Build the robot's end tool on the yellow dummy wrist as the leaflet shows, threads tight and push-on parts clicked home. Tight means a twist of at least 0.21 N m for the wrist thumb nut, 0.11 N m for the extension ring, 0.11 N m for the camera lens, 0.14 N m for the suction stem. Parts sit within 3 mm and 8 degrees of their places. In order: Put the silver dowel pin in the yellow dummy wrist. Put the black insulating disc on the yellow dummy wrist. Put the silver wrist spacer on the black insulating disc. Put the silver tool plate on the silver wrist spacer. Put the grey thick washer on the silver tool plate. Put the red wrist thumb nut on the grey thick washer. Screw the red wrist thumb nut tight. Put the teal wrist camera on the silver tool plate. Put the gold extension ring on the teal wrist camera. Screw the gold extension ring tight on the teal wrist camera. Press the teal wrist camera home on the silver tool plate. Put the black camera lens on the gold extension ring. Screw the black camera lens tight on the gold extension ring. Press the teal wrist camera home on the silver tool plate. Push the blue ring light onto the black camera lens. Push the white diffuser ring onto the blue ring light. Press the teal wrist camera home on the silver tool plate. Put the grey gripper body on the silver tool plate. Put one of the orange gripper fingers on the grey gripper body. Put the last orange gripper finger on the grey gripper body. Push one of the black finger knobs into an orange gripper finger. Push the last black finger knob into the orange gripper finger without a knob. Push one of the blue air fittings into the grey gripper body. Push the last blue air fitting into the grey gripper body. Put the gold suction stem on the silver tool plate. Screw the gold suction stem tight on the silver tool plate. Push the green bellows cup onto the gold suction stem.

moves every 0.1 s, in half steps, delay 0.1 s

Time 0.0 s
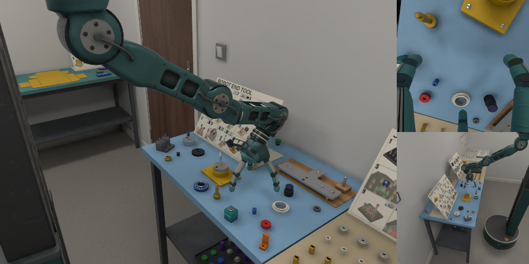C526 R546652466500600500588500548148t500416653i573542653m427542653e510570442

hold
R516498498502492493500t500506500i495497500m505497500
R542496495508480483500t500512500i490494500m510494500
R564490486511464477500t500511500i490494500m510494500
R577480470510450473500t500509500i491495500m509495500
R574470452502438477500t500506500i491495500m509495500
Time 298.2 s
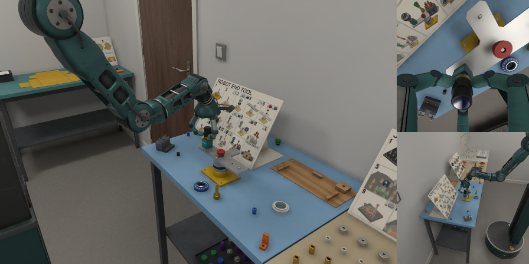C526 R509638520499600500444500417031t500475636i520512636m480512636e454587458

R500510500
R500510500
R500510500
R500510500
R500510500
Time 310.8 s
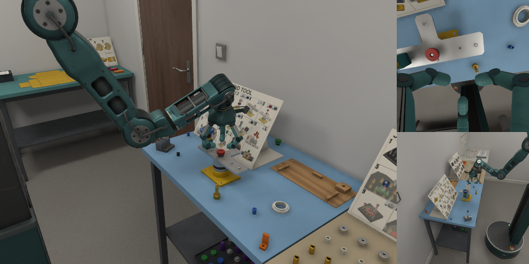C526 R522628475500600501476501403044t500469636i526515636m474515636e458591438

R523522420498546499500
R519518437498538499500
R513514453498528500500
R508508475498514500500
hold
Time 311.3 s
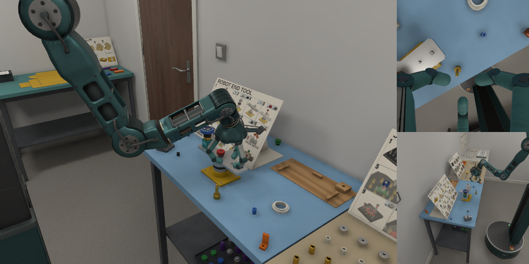C526 R526633460500600500448500415044t500469636i526515636m474515636e455593433

R500500500500500498500
hold
hold
B501500501
B509500508
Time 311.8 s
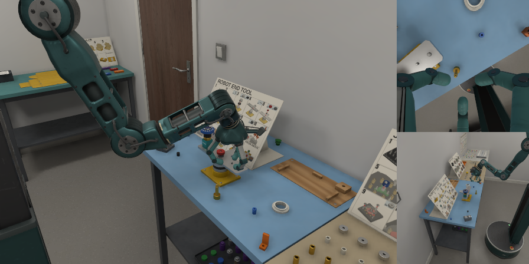C526 R526633460500600500448500415044t500469636i526515636m474515636e455593433

B524500522
R503504505 B539501536
B549502546
B553502550
B551502547
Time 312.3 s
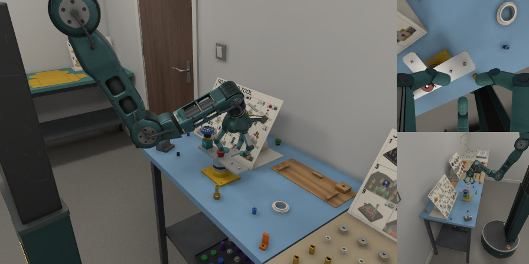C526 R536633489500600500459500409044t500469636i526515636m474515636e468593452

B542502539
B528501526
B512500510
R495494489
hold
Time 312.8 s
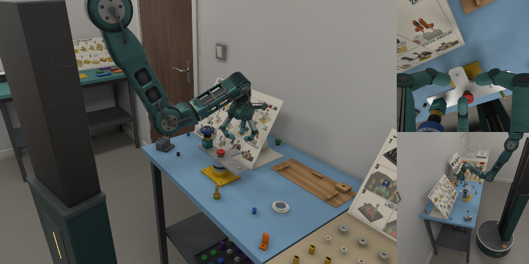C526 R539633506500600500467500406044t500469636i526515636m474515636e475593465

R499498496
hold
hold
hold
hold
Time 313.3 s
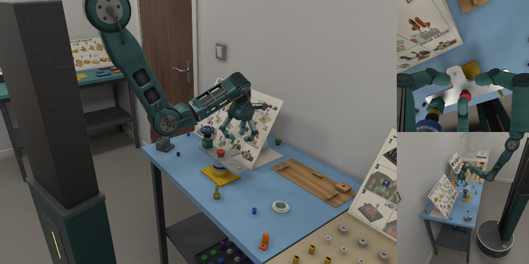C526 R540633507500600500467500406044t500469636i526515636m474515636e475593465

hold
hold
R514510474500506500500
R528522449500510500500
R539530428500514500500
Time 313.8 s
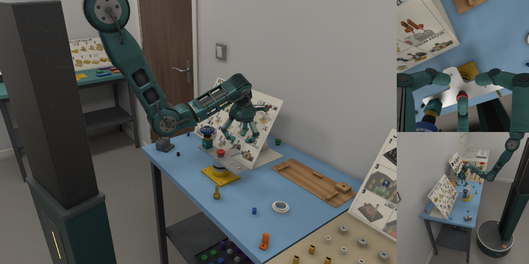C526 R542635501500600500463500407044t500469636i526515636m474515636e475593463

R544534414500516500500
R547534410500518500500
R546534412500518500500
R546536414498518500500
R546536414498518499500
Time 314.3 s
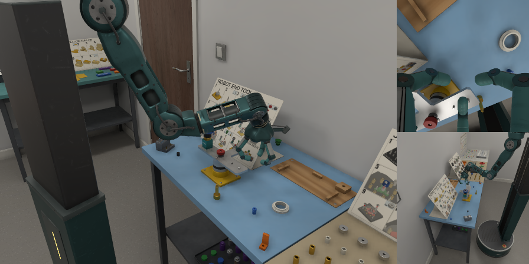C526 R556645475499600500447500415044t500469636i526515636m474515636e480592456

R546538414500516498500
R544538414500516498500
R541540419500516500500
R538542429500514500500
R528540447498510499500
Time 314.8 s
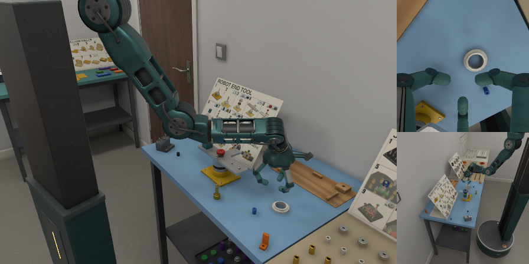C526 R566655455499600501437500423044t500469636i526515636m474515636e491586448

R516536467498508499500
R507522486
hold
R500500500
hold
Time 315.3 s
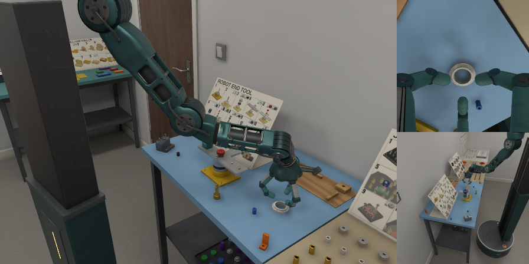C526 R568660451500600500434500425044t500469636i526515636m474515636e494584446

hold
R499518502
R499534504
R500538502
R500530500
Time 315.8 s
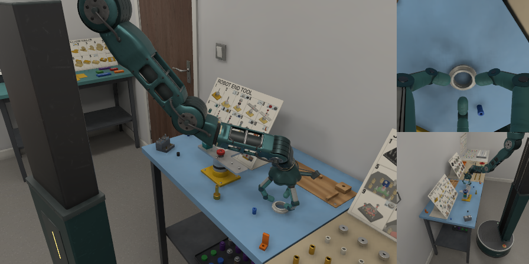C526 R568666451500600500434500425044t500469636i526515636m474515636e497582446

R498518500
hold
hold
hold
Rt500503500i496498500m504498500
hold
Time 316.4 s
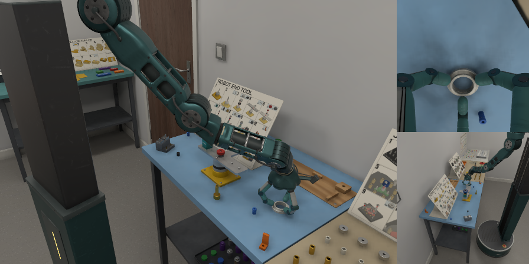C526 R568668451500600500434500425043t500470636i526515636m474515636e498581445

Rt500504500i496498500m504498500
Rt500505500i496498500m504498500
R500500500i500500499m499500500
Rt500501499i497498498m503498498
Rt500503497i493496496m507496496
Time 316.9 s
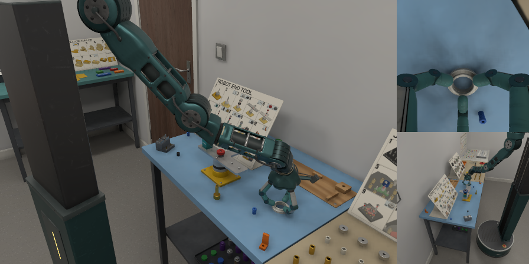C526 R568668451500600500434500425037t500474637i523513636m476514637e498581445

Rt500505496i489494494m512493493
Rt500506496i489494494
hold
hold
R500476502
R499448502
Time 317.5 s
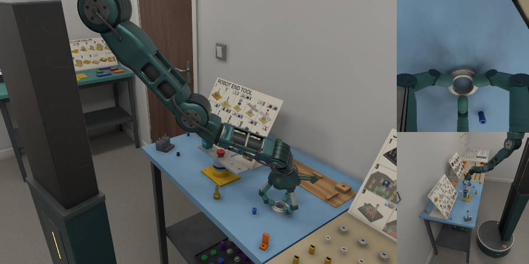C526 R568666451500600500434500425036t500473636i523513636m477513636e497582446

R490424511500498500500
R479412522500496500500
R466412537500496500500
R457420548500496502500
R447434561500494502500
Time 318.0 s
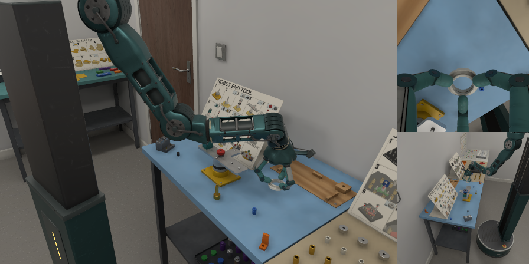C526 R560643460501600500437501423036t500473636i523513636m477513636e484590449

R443444568500492502500
R438456572500492502500
R436462574500492502500
R433468577500492502500
R433470577500492500500
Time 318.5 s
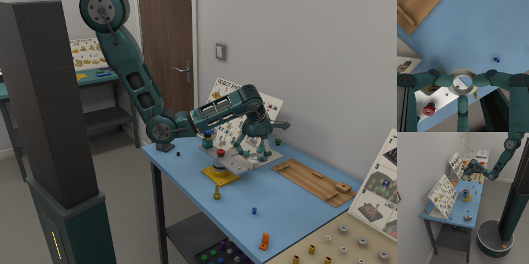C526 R545632478501600500442500419036t500473636i523513636m477513636e472595456

R433472577500490500500
R435472576500490502500
R434472574500492502500
R433474577500492502500
R433476577500492502500
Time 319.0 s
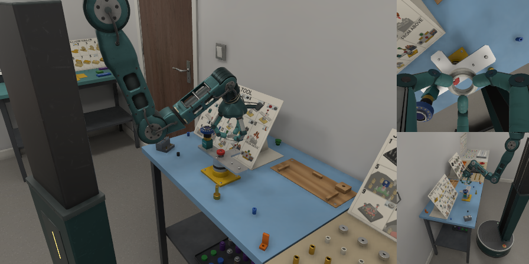C526 R527625499501600500449500414036t500473636i523513636m477513636e464597460

R435476576502492500500
R436482572502492500500
R441488567500492502500
R456500553500494502500
R470512537500496500500
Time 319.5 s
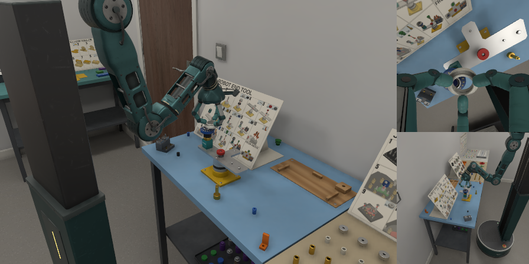C526 R511621517501600500455500411036t500473636i523513636m477513636e460597465

R484512517
R495504505
R500500500502500501500
hold
hold
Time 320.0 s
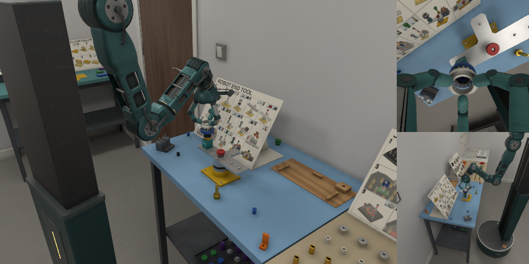C526 R509623519500600500456500410036t500473636i523513636m477513636e459597464

hold
R502502501
R502506501
R502510501
R500512500498498500500
R500510498
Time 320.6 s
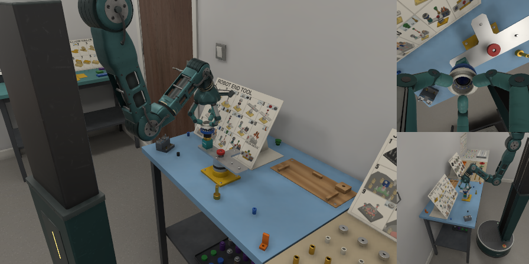C526 R509624520500600500456500410036t500473636i523513636m477513636e459597464

R500510500
R500510500
R500510500
hold
R500500502
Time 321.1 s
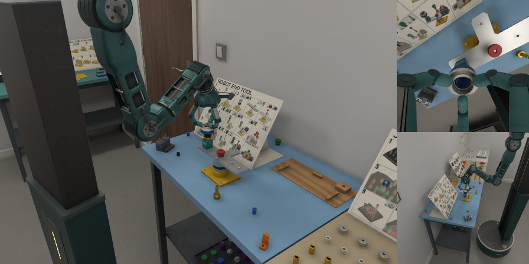C526 R509626520500600500456500410036t500473636i523513636m477513636e458598464

hold
hold
hold
R500502500
hold
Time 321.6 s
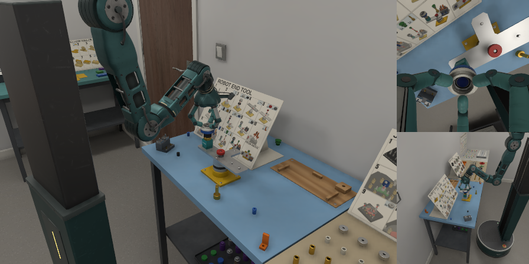C526 R509626520500600499456499410036t500473636i523513636m477513636e458598464

Rt500506497i490495495m510495495
Rt500503499i495498498m505497498
R500500500t500499500i500500501m500500501
Ri501501500m499501500
Rt500498500i502501500m498501500
Rt500497500i503502500m497502500
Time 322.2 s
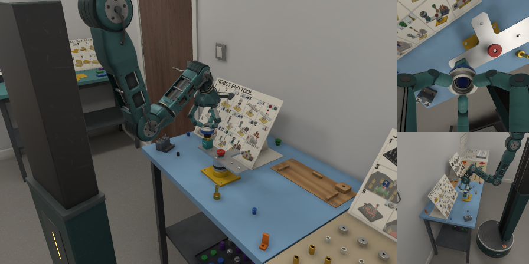C526 R509626520500600500456500410039t500472636i524514636m476514636e458598464

Rt500497500i503502500m497502500
hold
Rm498501500
R500498500
R500496500
R500490500
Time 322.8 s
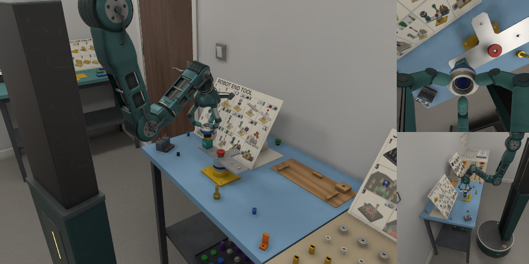C526 R509626520500600499456500410045t500469636i527515636m473516636e458598464

R500484500
R500478500
R500476500
R500484500
hold
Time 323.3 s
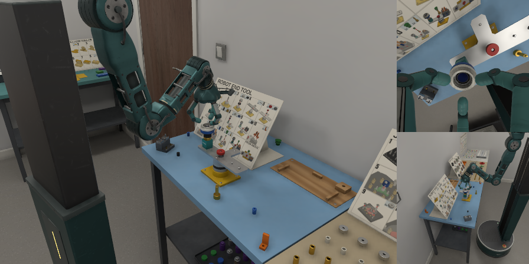C526 R509621520500600500456500410045t500469636i527515636m473516637e460597465

hold
R500500500
Rt500496504i503502504m497502504
Rt500484512i515509512m486508512
Rt500468517i531518517m469518517
Rt500458512i536521512m465520512
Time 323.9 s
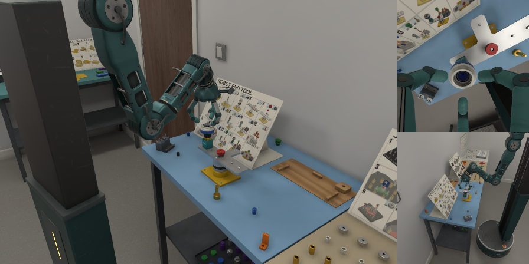C526 R509621520500600500456500410079t500452649i542524649m458524649e460597466

Ri530517504m470517504
Rt500479499i518510499m482510499
hold
hold
hold
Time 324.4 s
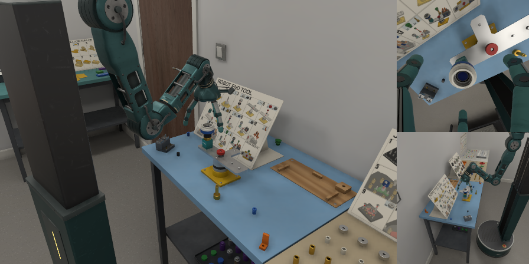C526 R509621520500600500456500410148t500416653i573542653m427542653e460597466

hold
R500526502500502500500t500510500i495497500m505497500
R500554502t500513500i490495500m509495500
R499566502i491495499m509495499
R499564502502500500500t500507499i492495499m508495499
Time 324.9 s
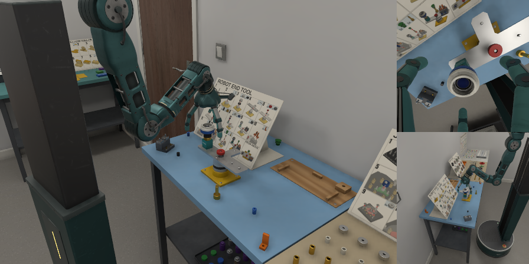C526 R509630520500600499456499410130t500428653i564537653m435537653e457598463

R498560500t500505500i491495500m509495500
R498550500t500504500i490494500m510494500
R500530500t500505500i490494500m510494500
Rt500506500i490494500m510494500
Rt500507500i490494500m510494500
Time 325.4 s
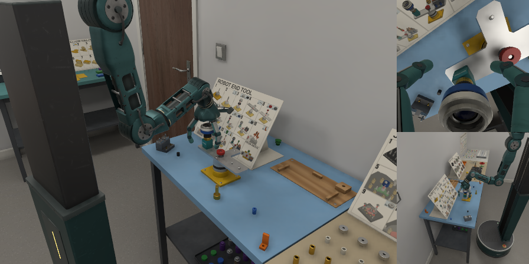C526 R509640520500600500456500410100t500437653i549528653m451528653e455598461

Rt500508500i490494500m510494500
Rt500508500i496498500m504498500
Rt500501500i496498500m504498500
Rt500501500i496497500m504497500
Rt500503500
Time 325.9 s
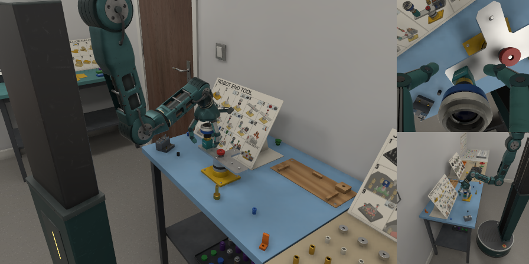C526 R509640520500600500456500410082t500444653i540523653m460523653e454598460

Rt500505500i496497500m504497500
Rt500505500i496497500m504497500
Rt500505500i495497500m505497500
Rt500505500i495497500m505497500
Rt500505500i495497500m505497500
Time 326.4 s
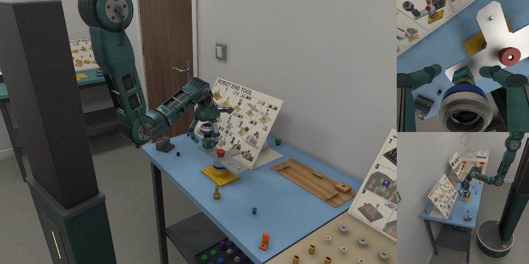C526 R509640520500600500456500410069t500451653i534520653m465520653e454598460

Rt500505500i495497500m505497500
Rt500505500i495497500m505497500
Rt500505500i495497500m505497500
Rt500505500i495497500m505497500
Rt500506500i495497500m505497500
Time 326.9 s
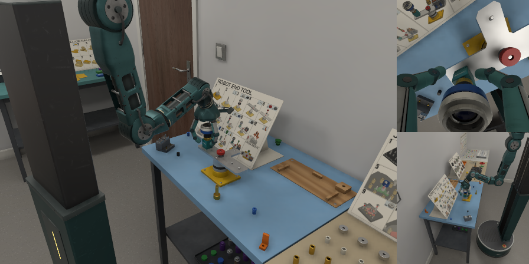C526 R509640520500600500456500410052t500459653i527516653m473516653e454598460

Rt500506500i495497500m505497500
Rt500506500i495497500m505497500
Rt500506500i495497500m505497500
Rt500506500i495497500m500500499
Rt500506499i500500499m500500499
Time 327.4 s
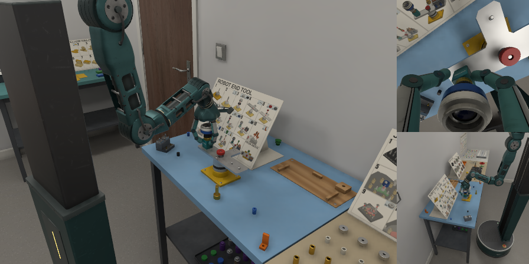C526 R509640520500600500456500410038t500469653i522512653m477513653e454598460

Rt500506500i500500499
Rt500505500
R499500502t500505500
Rt500502499i496498499m504498499
Rt500507497i488493495m512493495
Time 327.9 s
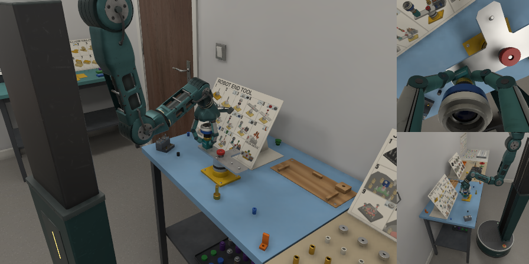C526 R509640520500600500456500410035t500474653i522513653m476514653e454598460

Rt500513494i481489491m518490491
Rt500515493i480489489m520489490
Rt500514494i481489490
hold
Ri482490491
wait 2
